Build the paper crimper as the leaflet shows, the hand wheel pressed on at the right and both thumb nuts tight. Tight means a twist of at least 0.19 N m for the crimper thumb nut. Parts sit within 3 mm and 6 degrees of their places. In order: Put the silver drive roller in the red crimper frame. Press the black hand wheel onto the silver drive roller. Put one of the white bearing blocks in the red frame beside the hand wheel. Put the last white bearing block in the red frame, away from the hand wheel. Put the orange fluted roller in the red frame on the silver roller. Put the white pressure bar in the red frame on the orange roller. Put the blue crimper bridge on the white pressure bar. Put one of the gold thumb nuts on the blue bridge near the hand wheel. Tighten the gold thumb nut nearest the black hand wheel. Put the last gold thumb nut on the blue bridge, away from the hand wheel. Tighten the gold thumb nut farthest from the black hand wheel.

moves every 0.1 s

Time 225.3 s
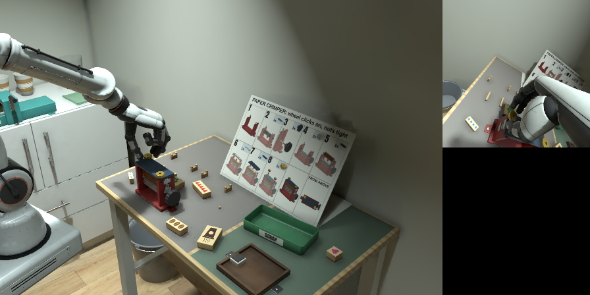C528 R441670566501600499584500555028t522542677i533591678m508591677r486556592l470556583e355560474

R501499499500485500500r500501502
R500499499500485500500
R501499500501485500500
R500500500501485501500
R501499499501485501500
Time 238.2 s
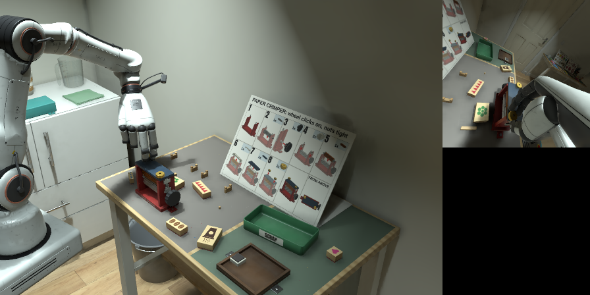C528 R441671566501600499531498405016t514547676i535585678m509583678r485561579l469560572e380565514

Rt501498500i500503500m500502500
Rt503495500i500507500m501507500r500499502l500499502
Rt506492500i500511500m501511499
Ri499511501m501511500r500497509l501497507
Rt504497501i499508501m500505501r500498506l502496506
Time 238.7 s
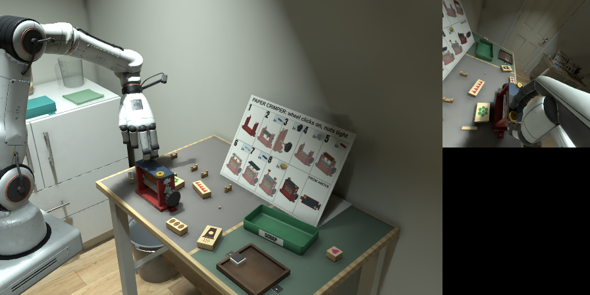C528 R441671566501600499531499405035t519538676i534595678m509595677r486559583l469558575e380565514

R499498499t502500501i499505501m500500501l501498507
R499488498i499503500r500500503l501499505
R497476496i500498500m500498500l500501504
R491468490i500496500r500500503l501500503
R485465483t500496500i501500500m500504500r500500503
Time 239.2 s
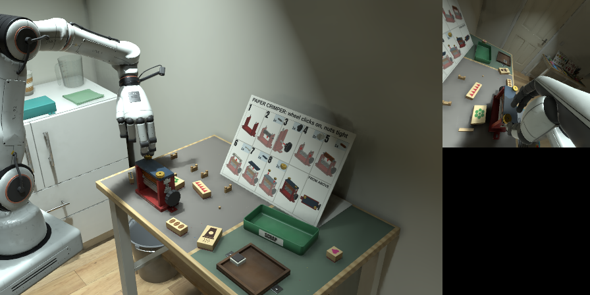C528 R440664565501600499531499405036t521538677i533598678m509594678r486558590l469556583e377563509

R480466477t500491500i500507500m500510500r500500503
R478469475t500486500i500513500m500515500r500500503
R481476478t500484500i500516500m500516500
R486484484t500483500i500516500m500516500
R493492492i500511500
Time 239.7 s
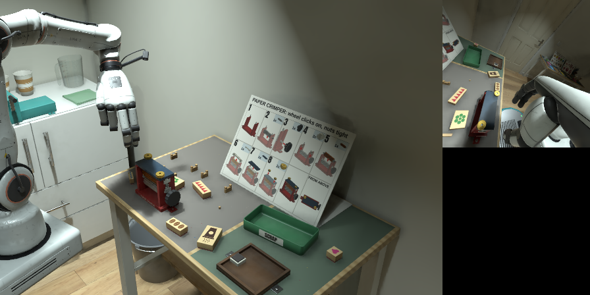C528 R430648554502600500531500405069t521522677i534612678m509612678r486557594l470555584e368559494

hold
R500500499
hold
hold
hold
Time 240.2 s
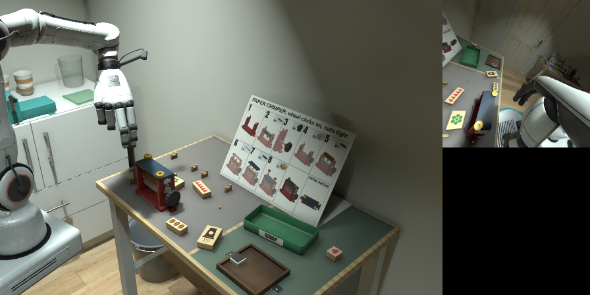C528 R429647553501600499531499405085t521513677i534620678m509620678r486557594l470555584e368559493

hold
hold
hold
hold
hold
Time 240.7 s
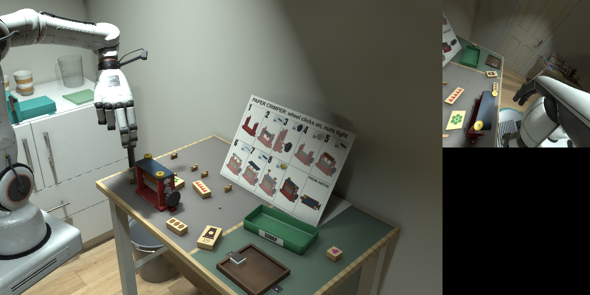C528 R429647553501600499531499405085t521513677i534620678m509620678r486557594l470555584e368559493

done
